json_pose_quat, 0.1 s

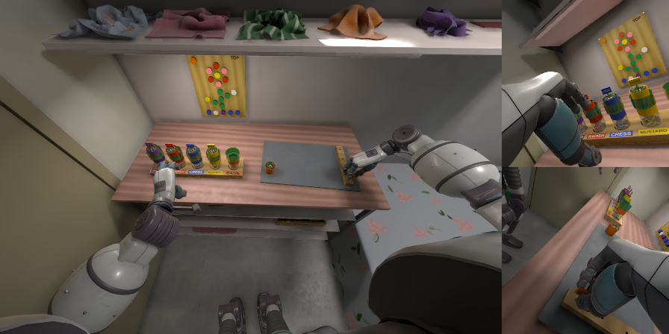R 507 -571 74, -1 0 -100, 18 98 0, 9, tips 22 43 153, 34 73 155, 9 72 155. L 514 217 193, 56 0 -83, -80 -26 -54, 80, tips 21 -8 153, 33 -107 154, 9 -108 155. Base. Head -8 53. Camera 122 -11 746, 60 -9 -80, -15 -99 0
{"right": {"position": [0.507, -0.571, 0.074], "rotation": [0.004, -0.090, -0.996, 0.000], "gripper": 0.009, "thumb": [0.022, 0.043, 0.153], "index": [0.034, 0.073, 0.155], "middle": [0.009, 0.072, 0.155]}, "left": {"position": [0.514, 0.217, 0.193], "rotation": [0.180, -0.758, 0.582, -0.232], "gripper": 0.080, "thumb": [0.021, -0.008, 0.153], "index": [0.033, -0.107, 0.154], "middle": [0.009, -0.108, 0.155]}, "base": [0.000, 0.000, 0.000], "head": [-0.148, 0.921]}

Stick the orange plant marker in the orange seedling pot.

{"right": {"gripper": 0.000, "thumb": [0.022, 0.048, 0.153], "index": [0.034, 0.068, 0.155], "middle": [0.009, 0.067, 0.155]}, "left": {"position": [0.513, 0.217, 0.193]}}
